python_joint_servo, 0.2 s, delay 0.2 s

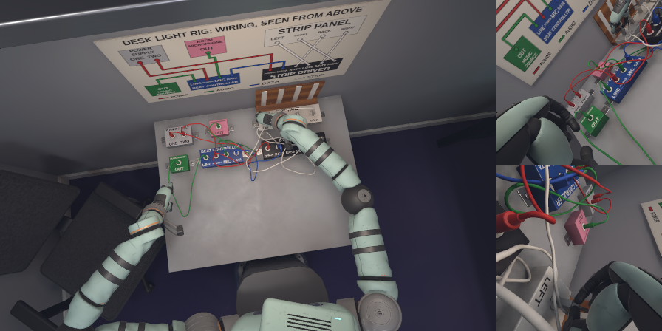R joints 89 27 -62 46 89 -49 -31, 754 -41 56, 47 -17 -87, 34 94 0, 0, tips 14 28 91, 16 45 91, 6 37 56. L joints 123 103 -108 127 95 -59 62, 491 310 165, 0 0 -100, -99 16 0, 14, tips 15 -21 90, 14 -58 91, 5 -36 62. Torso joints 165. Base. Camera 393 59 1150, 17 -1 -99, -14 -99 -2
right.servo_j([1.554, 0.464, -1.074, 0.812, 1.553, -0.862, -0.547])
right.gripper.move(0.000)
right.move_thumb(0.014, 0.028, 0.091)
right.move_index(0.016, 0.045, 0.091)
right.move_middle(0.006, 0.037, 0.056)
left.servo_j([2.151, 1.797, -1.883, 2.212, 1.651, -1.038, 1.077])
left.gripper.move(0.014)
left.move_thumb(0.015, -0.021, 0.090)
left.move_index(0.014, -0.058, 0.091)
left.move_middle(0.005, -0.036, 0.062)
torso.move(0.165)
base.move(0.000, 0.000, 0.000)

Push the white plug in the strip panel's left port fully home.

right.servo_j([1.546, 0.466, -1.075, 0.816, 1.547, -0.855, -0.548])
right.move_thumb(0.015, 0.040, 0.084)
right.move_index(0.018, 0.034, 0.085)
left.servo_j([2.151, 1.794, -1.883, 2.210, 1.651, -1.038, 1.077])
left.move_index(0.014, -0.059, 0.092)
left.move_middle(0.005, -0.037, 0.062)
